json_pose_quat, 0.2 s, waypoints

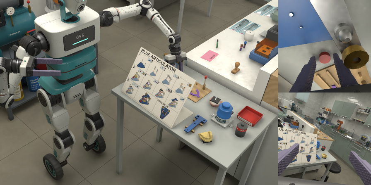R 341 -254 1247, 59 80 -7, 79 -57 23, 128. L 442 521 863, 34 -11 -93, 31 95 0, 44. Base. Camera 1530 -913 2218, -54 54 -64, 68 73 5
{"right": {"position": [0.341, -0.254, 1.247], "rotation": [0.235, -0.611, -0.403, -0.640], "gripper": 0.128}, "left": {"position": [0.442, 0.521, 0.863], "rotation": [0.179, 0.153, 0.971, -0.028], "gripper": 0.044}, "base": [0.000, 0.000, 0.000]}

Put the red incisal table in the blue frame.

{"right": {"position": [0.341, -0.254, 1.248]}, "left": {"position": [0.442, 0.522, 0.857], "rotation": [0.179, 0.153, 0.972, -0.027]}}
